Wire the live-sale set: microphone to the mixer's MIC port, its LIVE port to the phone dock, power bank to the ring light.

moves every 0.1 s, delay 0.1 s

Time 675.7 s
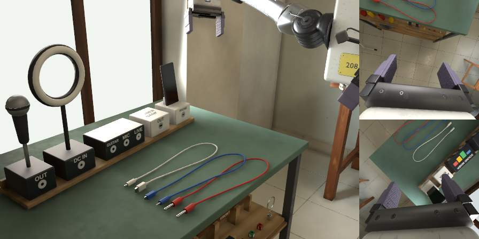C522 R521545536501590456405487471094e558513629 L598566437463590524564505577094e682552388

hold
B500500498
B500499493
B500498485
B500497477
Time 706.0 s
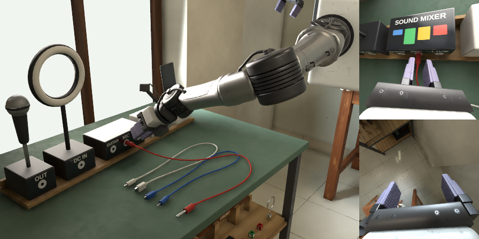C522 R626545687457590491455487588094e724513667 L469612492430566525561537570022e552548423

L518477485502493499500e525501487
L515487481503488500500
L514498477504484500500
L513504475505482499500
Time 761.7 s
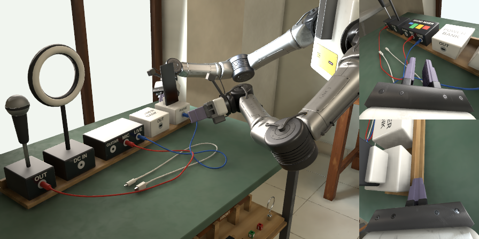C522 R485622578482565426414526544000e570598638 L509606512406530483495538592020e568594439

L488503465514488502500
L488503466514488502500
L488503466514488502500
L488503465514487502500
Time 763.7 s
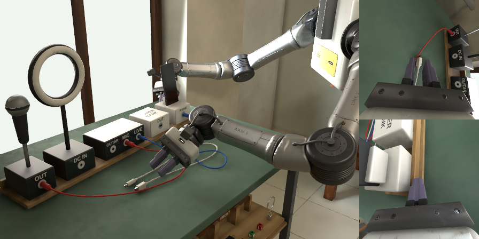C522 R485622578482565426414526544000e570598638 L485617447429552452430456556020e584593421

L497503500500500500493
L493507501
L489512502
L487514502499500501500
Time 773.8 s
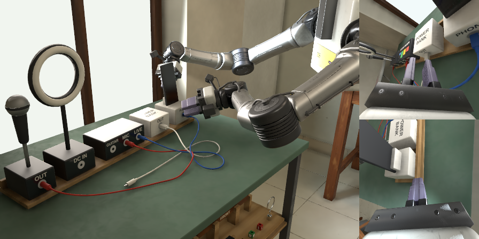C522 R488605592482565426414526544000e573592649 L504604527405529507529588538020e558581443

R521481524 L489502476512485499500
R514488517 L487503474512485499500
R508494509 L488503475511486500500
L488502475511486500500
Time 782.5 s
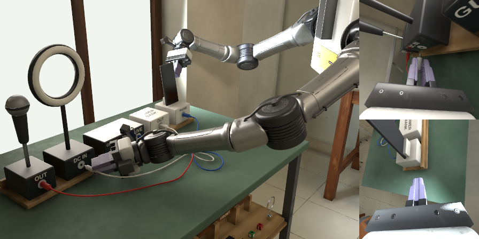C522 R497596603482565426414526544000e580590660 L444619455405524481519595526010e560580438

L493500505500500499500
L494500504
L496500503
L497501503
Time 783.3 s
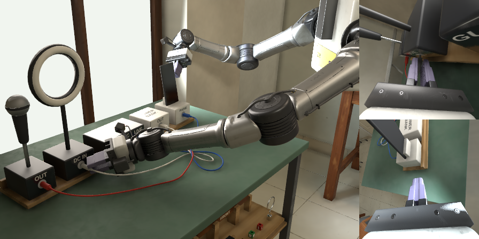C522 R497596603482565426414526544000e580590660 L440620458405525481520594526010e556579444

L494497512501503501500
L494498510501503501500
L494499507501502501500
L495499504500500500500
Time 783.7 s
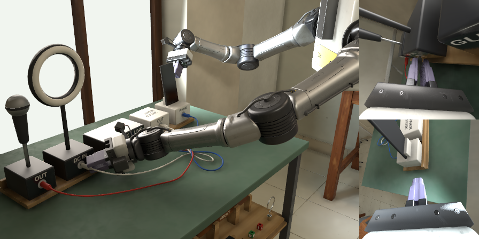C522 R498597602482565426414526543000e580590660 L440620459405525481520594526010e556579445

L496500502
L498500501
L498500501
hold
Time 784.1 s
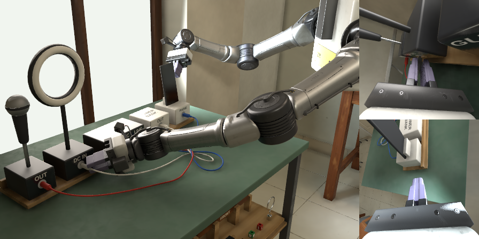C522 R497596603482565426414526544000e580590660 L439620459405525481520594526010e556579444

L498500502500500500500
hold
hold
L498500503501504501500
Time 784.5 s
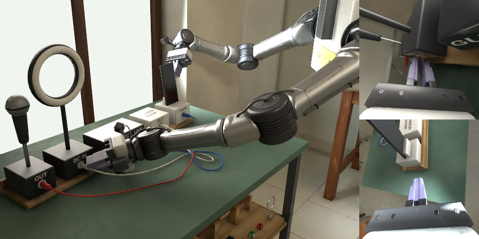C522 R497596603482565426414526544000e580590660 L439620459405525481520594526010e556579444

L497500505502508502500
L497500508502510502500
L497500510502510502500
L497500510500507503500
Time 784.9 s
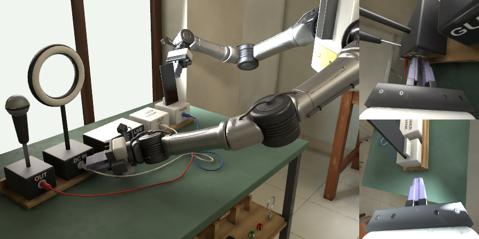C522 R498596602482565426414526544000e580590660 L439620459403523490520595526010e557580443

hold
L496499509504503498500
L496499508509503493500
L495498508512502491500
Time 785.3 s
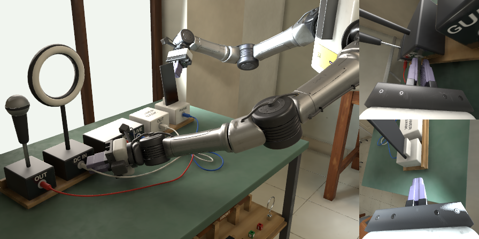C522 R498596602482565426414526544000e580590660 L440620459403524494522593528010e558581442

L495498508513502491500
L495498508513502492500e491478501
L496498508513502492500
L496499508513501491500
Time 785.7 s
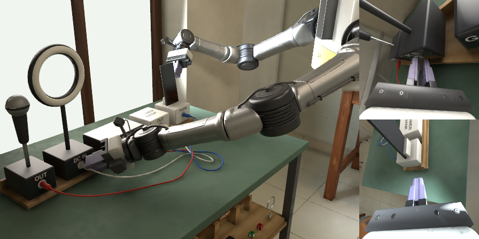C522 R498596602482565426414526544000e580590660 L439620459407538500534583544011e555572440

L496499507511501492500
L496500508502502500500e496496505
L496500508492502508500e503516503
L497501508487501511500
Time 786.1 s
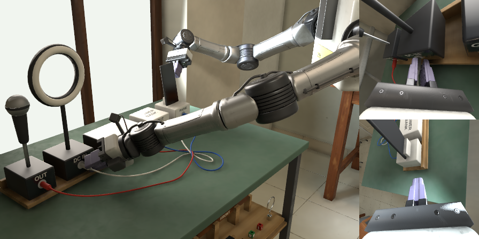C522 R497596602482565426414526544000e580590660 L439619459409542503538578549011e553565441

L497501507486501511500
L497501507486502511500
L497501507487502510500
L497501507492502506500
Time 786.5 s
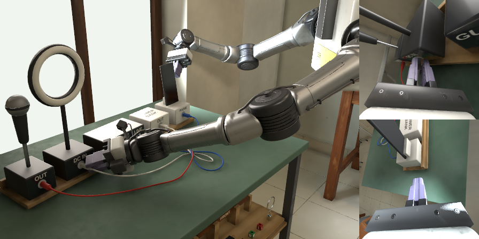C522 R497596603482565426414526544000e580590660 L439620460404526495523592531010e556576441

hold
hold
hold
L498499504500504500500
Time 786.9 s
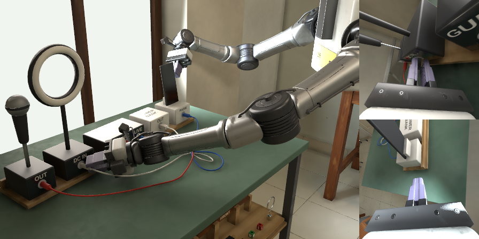C522 R497596602482565426414526544000e580590660 L439620460403523494520594526010e557578442

L499499501500507500500
L500499499
L501500498
hold
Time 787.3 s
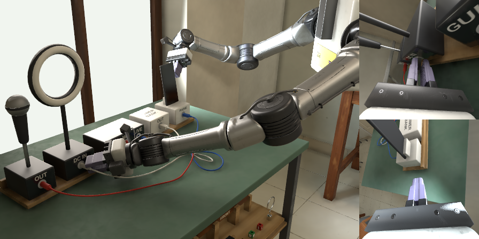C522 R497596603482565426414526544000e580590660 L439620460403523500522594525010e557578441

hold
hold
R500500500500500500540 L501500499500499500511
R500500500500500500540
R501500500500500500540
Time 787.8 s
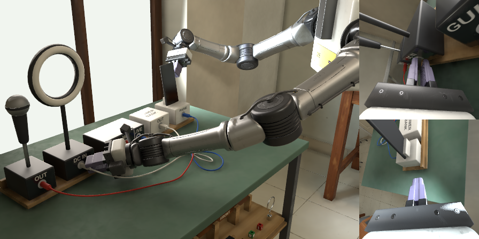C522 R497596603482565426414526544000e580590660 L439620460403523500522594525010e558578441

R501500499500500500540
R500500500500500500540
R499500500500500500540
R500500500500500500540
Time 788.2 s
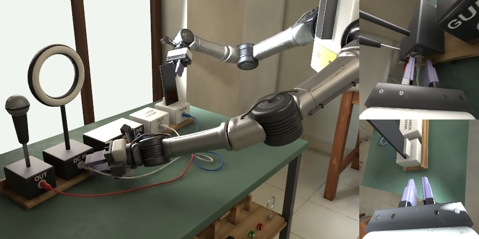C522 R497596603482565426414526544021e580590660 L439620459403523500522594525021e558578440

R500500500500500500540
R500500500500500500540
R500500500500500500532
hold
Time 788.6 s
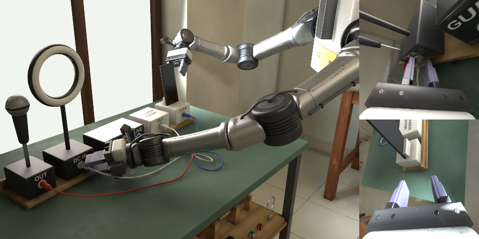C522 R497596603482565426414526544057e580590660 L439620459403523500522594525021e558578440

hold
hold
hold
L502499500
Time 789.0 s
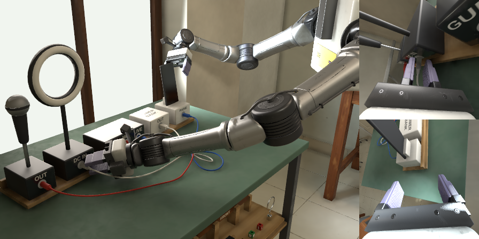C522 R497596603482565426414526544080e580590660 L439620459403523500522594525021e558578440

L506498502
L513494504
L520489505
L523480505
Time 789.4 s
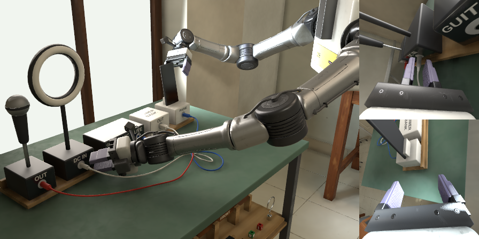C522 R497596603482565426414526544080e580590660 L443618460403523500522594525021e559577437

L524470504
L524465502503499499540
L525467500507496496540
L526473499510494494540
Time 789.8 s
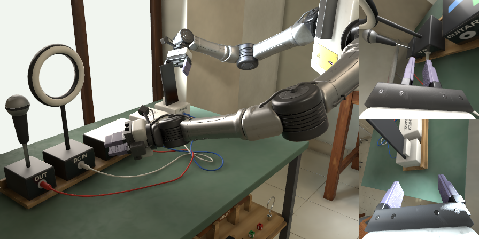C522 R497596603482565426414526544080e580590660 L454605462403524499523593529021e565568425

L528479498512493492540
L530482497514492491540
L530482497515491491540
L529483497514491491538
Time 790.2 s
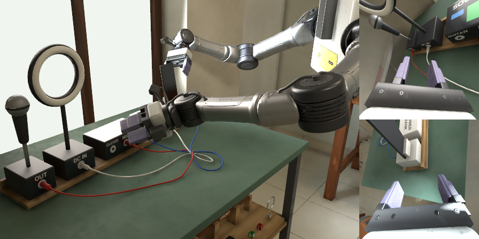C522 R497596603482565426414526544080e580590660 L467596461407536494529583548046e571559416

L528484497514492491500
L524486498512493493500
L517490498508495495500
L509494499505497497500
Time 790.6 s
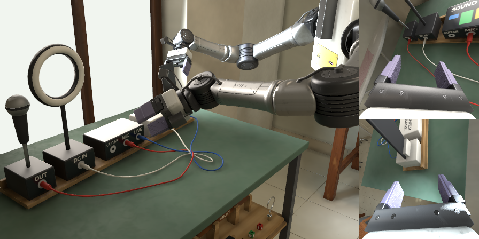C522 R497596603482565426414526544080e580590660 L478590459413548491531569565080e578554410

hold
hold
hold
L500500500
